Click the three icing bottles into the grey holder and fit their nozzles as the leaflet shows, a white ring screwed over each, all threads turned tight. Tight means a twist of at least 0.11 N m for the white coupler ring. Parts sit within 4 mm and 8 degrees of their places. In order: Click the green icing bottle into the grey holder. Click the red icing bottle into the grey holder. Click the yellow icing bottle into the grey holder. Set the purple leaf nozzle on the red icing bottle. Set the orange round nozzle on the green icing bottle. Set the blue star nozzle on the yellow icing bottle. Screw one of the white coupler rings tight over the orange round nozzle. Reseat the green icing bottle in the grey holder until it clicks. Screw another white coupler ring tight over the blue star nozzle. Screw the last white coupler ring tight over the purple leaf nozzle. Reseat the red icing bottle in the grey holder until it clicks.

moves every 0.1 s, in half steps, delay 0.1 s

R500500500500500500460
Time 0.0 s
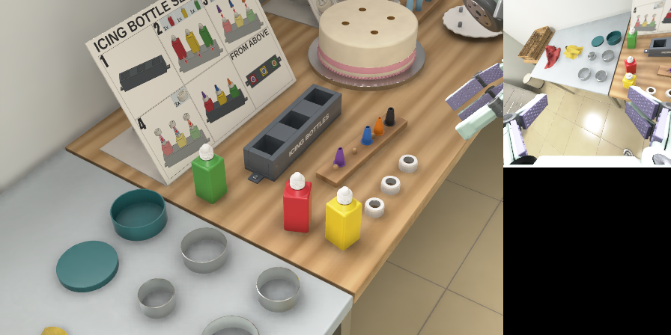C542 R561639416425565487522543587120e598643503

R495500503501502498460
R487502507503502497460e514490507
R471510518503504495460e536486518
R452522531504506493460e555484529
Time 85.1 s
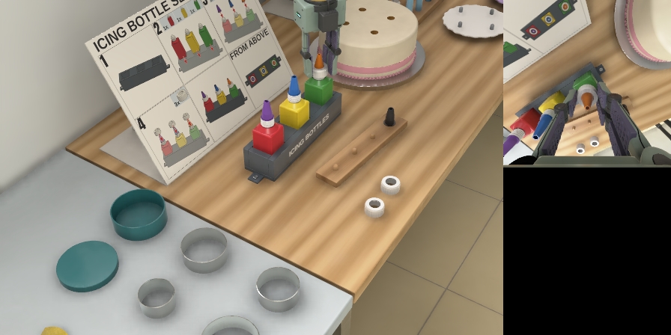C542 R527691530500600500599500514032e612639559

R500500500500626500500e506472492
R500500500500624500500e500494498
R500500500500626500500
R500500500500626500500e500500500
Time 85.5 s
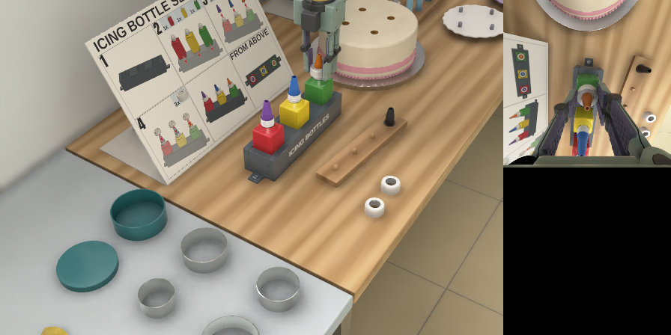C542 R527691530500600500580500440032e612636558

R500500500500624500500e500500500
R500500500500624500500
R500500500500624500500e500504502
R500500500500626500500
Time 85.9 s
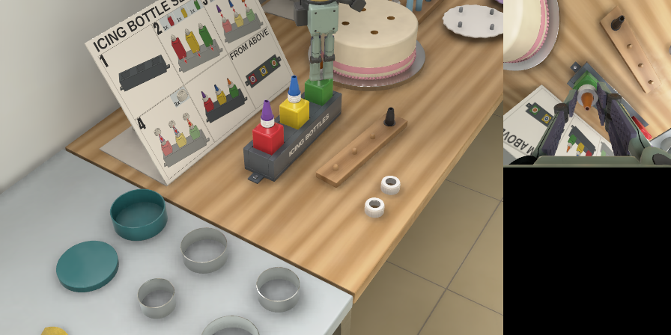C542 R527691530500600500491500400032e613636558

R500500500500624500500e500500500
R500500500500626500500e498502500
R500500500500626500500
R500500500500622500500e498502500
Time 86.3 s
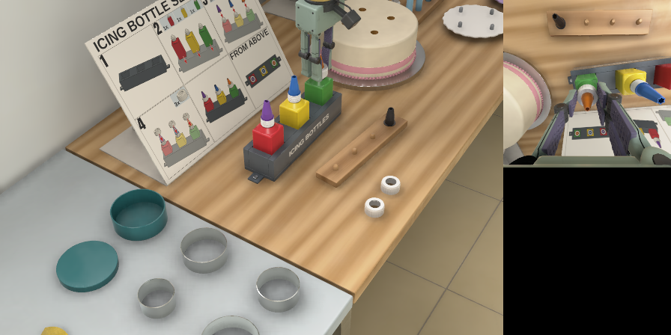C542 R527691530500600500423500436032e613636558

R500500498500624500500
R500500498500624500500e500496498
R500500498500626500500e498504500
R500500500500620500500
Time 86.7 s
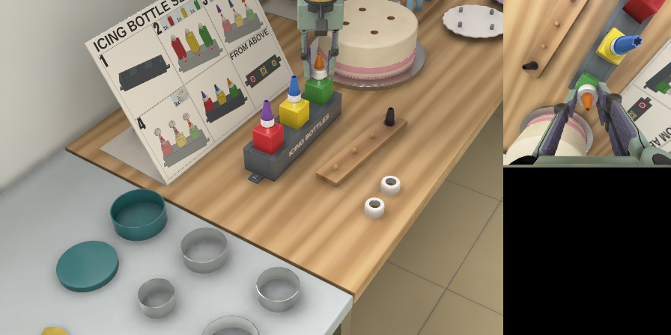C542 R527691530500600500402500518032e613636558

R500500500500576500500
R500500500500530500500
hold
hold
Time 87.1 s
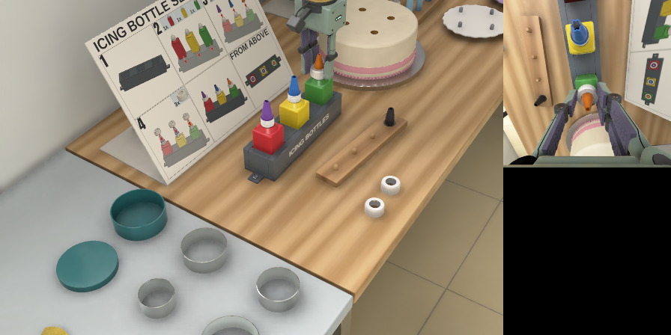C542 R527691530500600500427500568032e613636558

R500500500500500500511
hold
hold
hold
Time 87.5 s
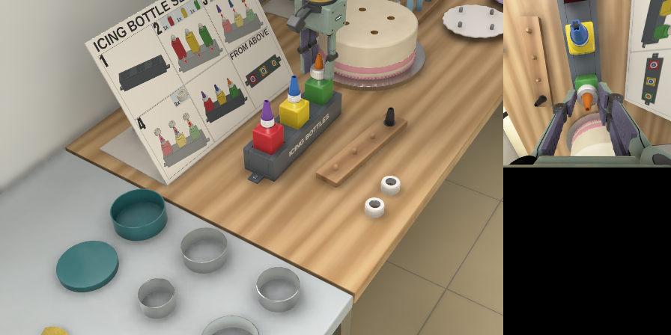C542 R527691530500600500427500568042e613636558

R500502500500492500500
R500502500500450500500
R500500500500404500500e495522505
R500500500500380500500
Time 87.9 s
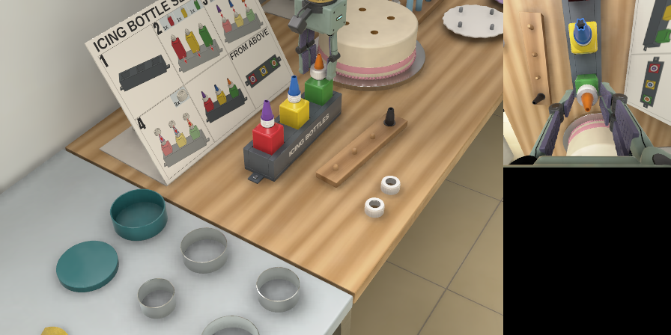C542 R527691530500600500418500558043e613637558

R500500500500376500500e493526506
R500500500500374500500
R500500500500376500500e493522504
R500500500500374500500
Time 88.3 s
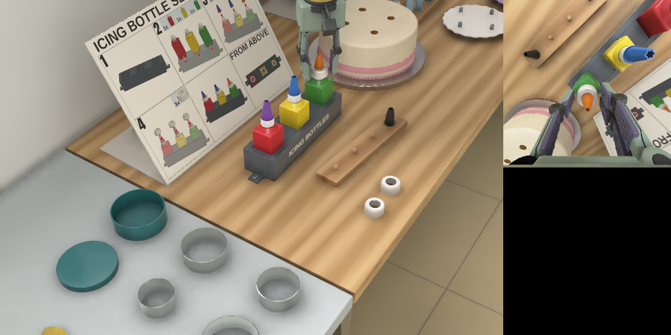C542 R527691530500600500403500475043e612643560

R498500500502376500500e492520502
R500500500502376500500
R500500500500376500500e494516501
R500500500500374500500e502494500
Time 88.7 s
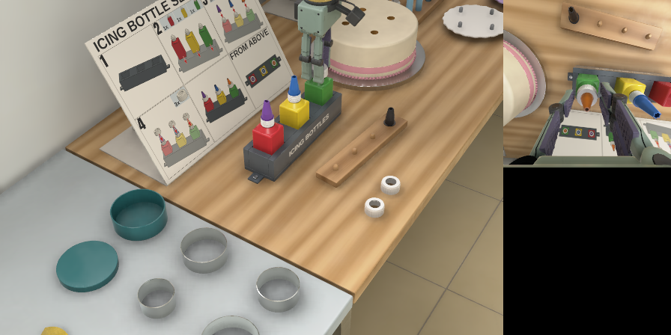C542 R527691530500600500459500409043e610647561

R499500502500374500500e501488498
R500500502502376500500
R500500500500376500500e494516501
R500500498500374500500e502492500
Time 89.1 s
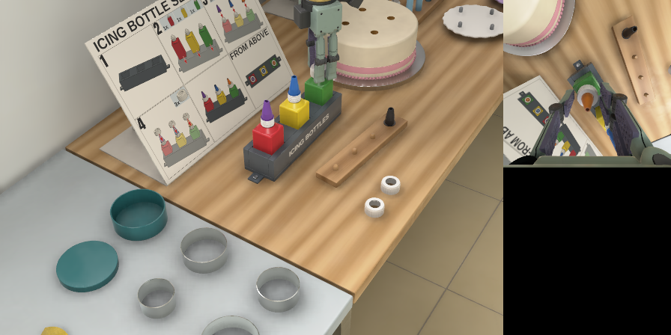C542 R527691530500600500555500417043e610649561

R500500500500374500500e501486498
R500500500500376500500e500500500
R500500500500376500500
R500500500500374500500e500498500
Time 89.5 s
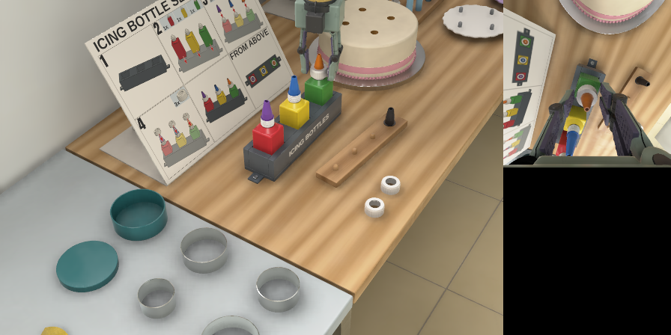C542 R527691530500600500598500480043e610648561

R500502498500376500500e504490499
R500500500500376500500e502496500
R500500500500376500500
R500500500500374500500e502494500
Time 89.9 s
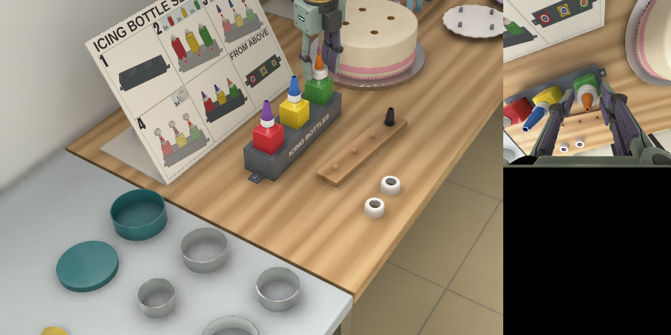C542 R527691530500600500577500564043e610648561

R500500500500386500480e504486499
R500498500500426500500
R500500500500470500500
hold
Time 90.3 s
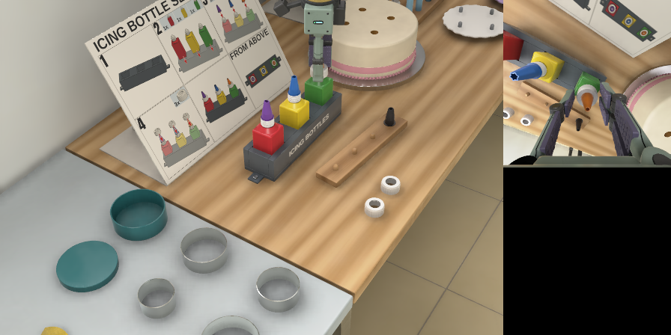C542 R527691530500600500510500600036e610647561

hold
hold
R500500500500510500500
R500500500500550500500e506486499
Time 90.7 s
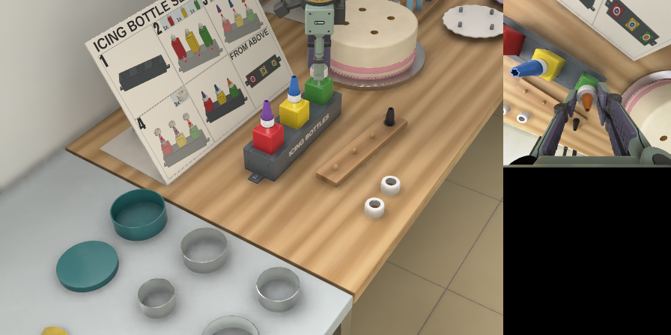C542 R527691530500600500509500600032e610648561

R500500500500594500500
R500500500500618500500e505478497
R500500500500624500500
R500500500500628500500e507472494
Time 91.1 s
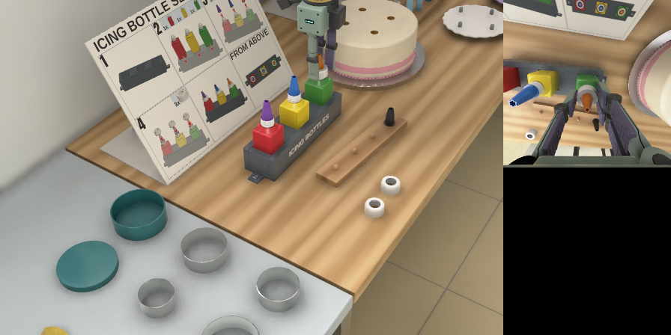C542 R527691530500600500560500580032e611645560

R500500500500626500500
R500500500500622500500e506470492
R500500500500624500500
R498500500500626500500
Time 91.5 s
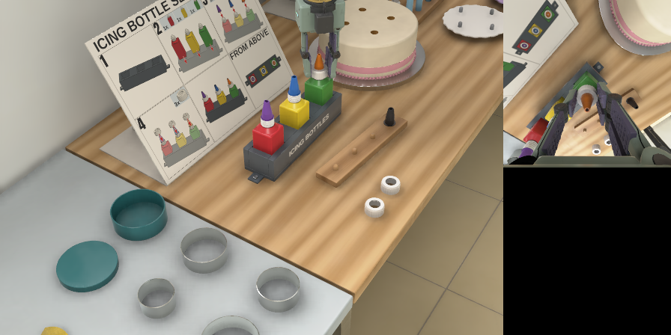C542 R527692530500600500600500503032e612639559

R498500500500626500500e500494498
R498500500500624500500
R500500500502624500500e500500500
R500500500502624500500
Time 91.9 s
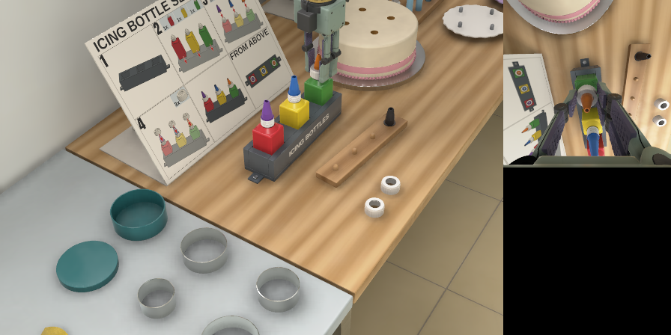C542 R527692530500600500564499423032e612637558

R500500500500624502500
R500500500500624502500e500504502
R500500500500624500500
R500500500500626500500e498504500
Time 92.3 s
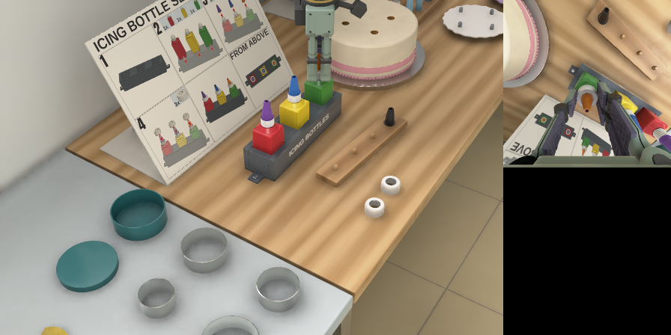C542 R527692530500600500481500402032e613636558

R500500500500624500500e500504502
R500500500500624500500
R500500500500622500500e502496500
R500500500500624500500e500500500
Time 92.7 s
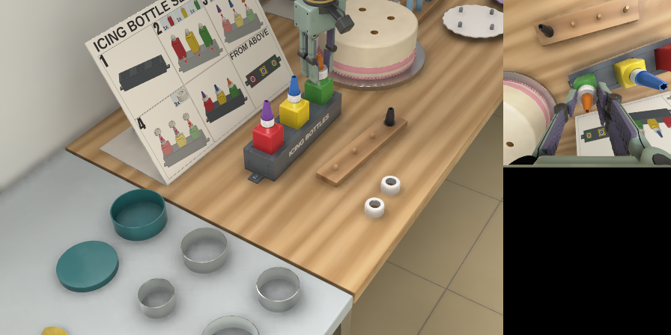C542 R527692530500600500411500454032e612637558

R500500500500628500500
R500500500500626500500e500502500
R500500500500618500500
R500500502500578500500
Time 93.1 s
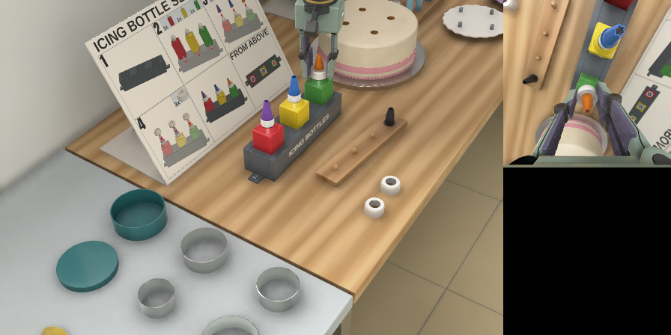C542 R527692530500600500408500539033e612636558

R500500500500532500500
hold
hold
R500500502500502500528
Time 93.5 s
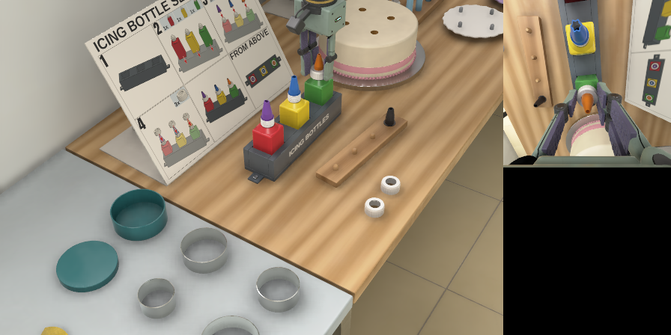C542 R527692530500600500426500568032e613636558

hold
hold
hold
hold
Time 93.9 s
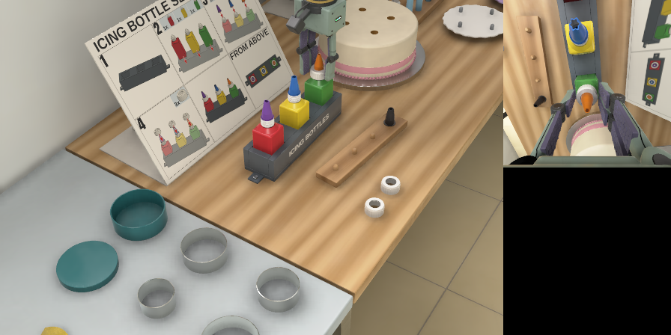C542 R527692530500600500427500568044e613636558

hold
R500500500500498500500
R500500500500486500500
R500500500500474500500
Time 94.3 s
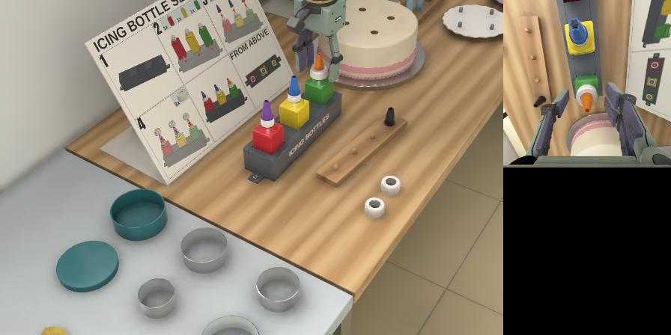C542 R527692530500600500427500568060e613636558

R500500500500480500500
R500500498500492500500
hold
hold
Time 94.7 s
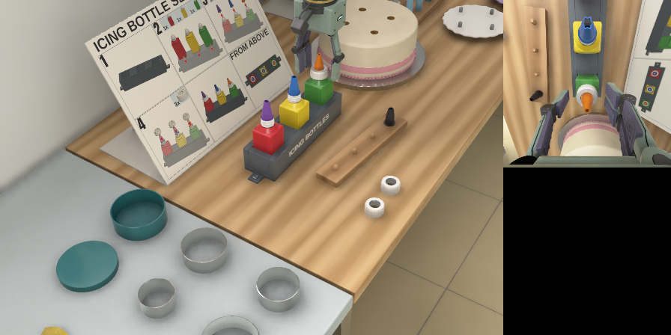C542 R527692530500600500419500558060e613637558

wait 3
R500510500
R500524500
R500542502
R500552502
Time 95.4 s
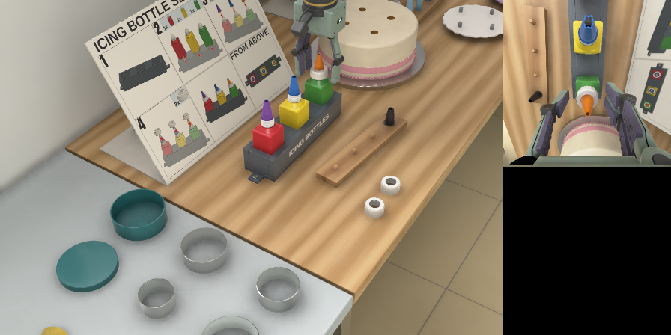C542 R527694530500600500419500558060e612638559

R500548500
R498534500
R500518500
hold
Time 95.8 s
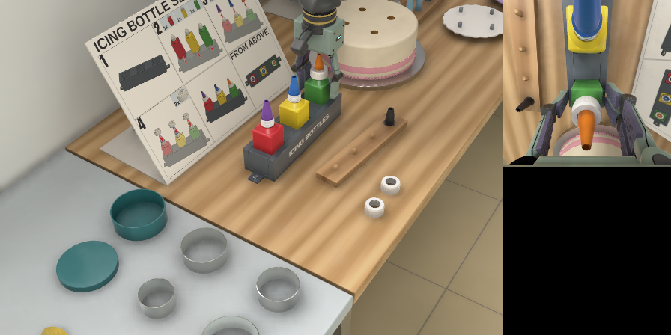C542 R527703530500600500419500558061e612643560

hold
R500500500500500500471
hold
hold
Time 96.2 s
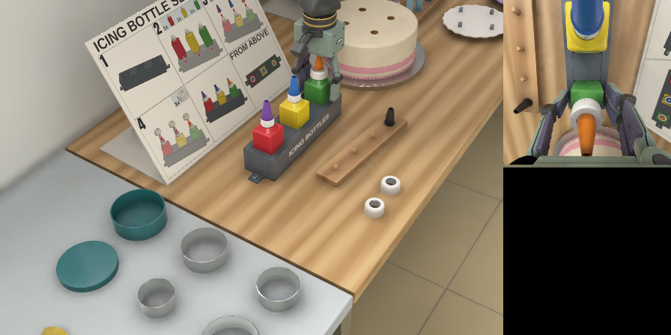C542 R527704530500600500419500558057e612643560

hold
hold
hold
hold
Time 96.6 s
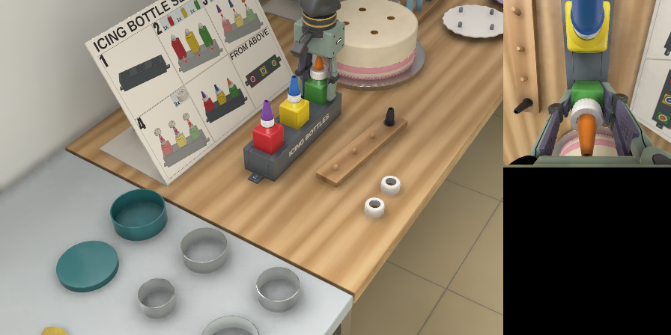C542 R527704530500600500419500558045e612643560

hold
R500486500e499486496
R500476500
R500474500
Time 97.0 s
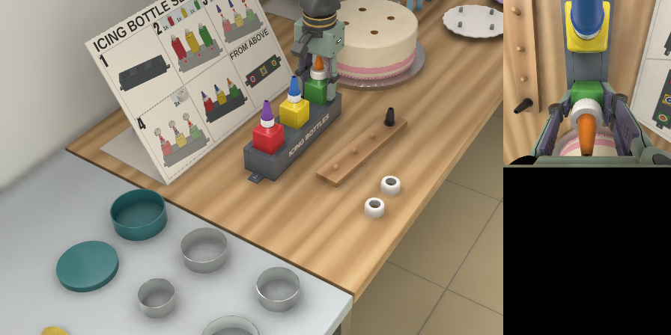C542 R527703530500600500419500558044e612643560

hold
R500508500
R500520500
R500526498
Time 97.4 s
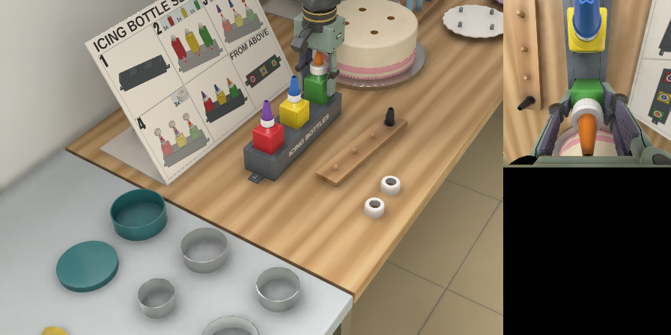C542 R527702530500600500419500558043e612641560

R500524498
R500522500
R500526500
R500528500
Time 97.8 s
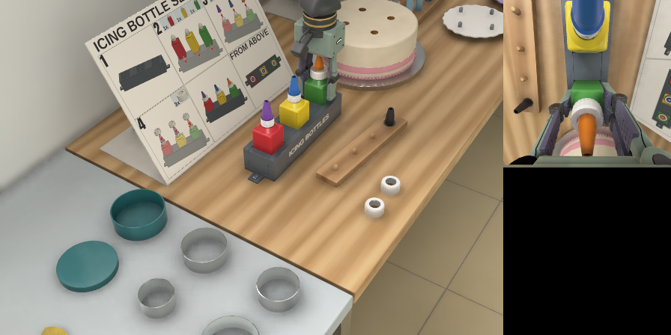C542 R527704530500600500419500559044e612643560

hold
hold
R500508500
R500494500500500500500
R500490500
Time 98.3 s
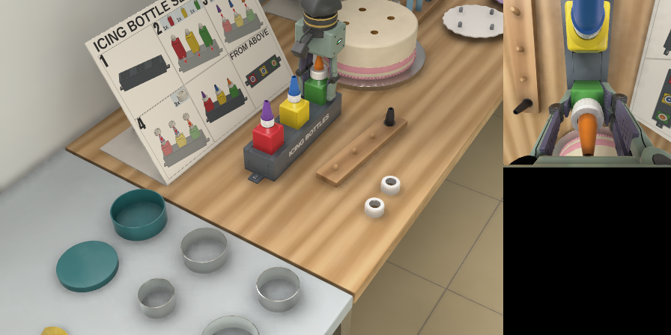C542 R527704530499600500419500559043e612643560

Re499488496
hold
hold
R500494500
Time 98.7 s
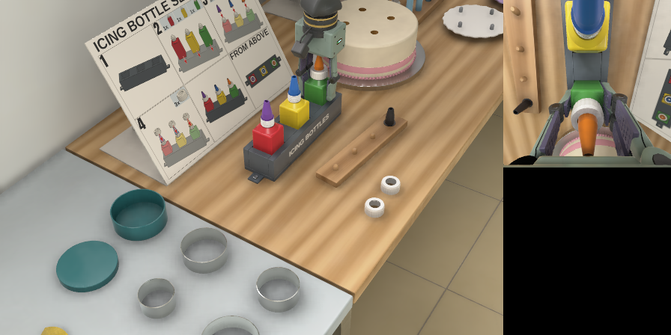C542 R527704530499600500419500559043e613642560

R500496500
R500498500
R500500500500500500517
hold
hold
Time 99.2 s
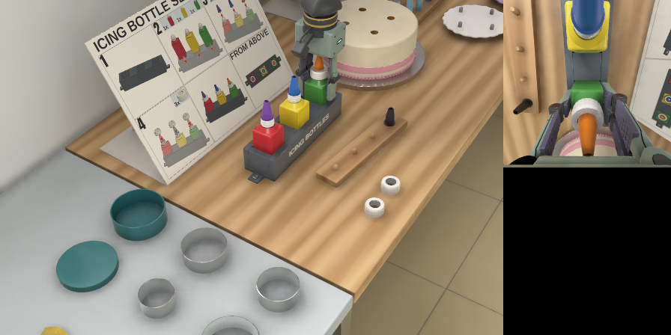C542 R527704530499600500419499559045e613642560

hold
hold
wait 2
R500500500
hold
